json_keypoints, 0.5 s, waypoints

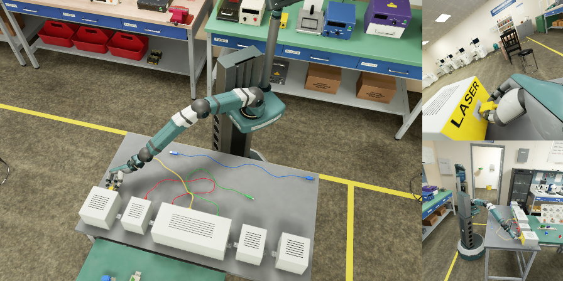R 103 -865 906, 60 -69 -41, -78 -61 -13, 7, tips 14 32 124, 18 62 126, 7 45 63. Base. Camera 1067 -870 2369, -53 31 -79, 51 86 0
{"arm": {"points": [31.3, -783.0, 954.9, 114.0, -857.3, 907.7, 93.0, -873.6, 904.1], "thumb": [13.6, 31.5, 123.9], "index": [18.0, 62.0, 125.8], "middle": [6.8, 44.7, 62.5]}, "base": [0.0, 0.0, 0.000]}

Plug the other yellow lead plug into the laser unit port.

{"arm": {"points": [33.8, -782.9, 948.0, 113.7, -862.2, 905.2, 98.0, -874.5, 903.4], "thumb": [17.4, 51.3, 117.1], "index": [19.3, 41.6, 117.7], "middle": [6.7, 44.7, 63.4]}, "base": [0.1, 0.0, 0.000]}
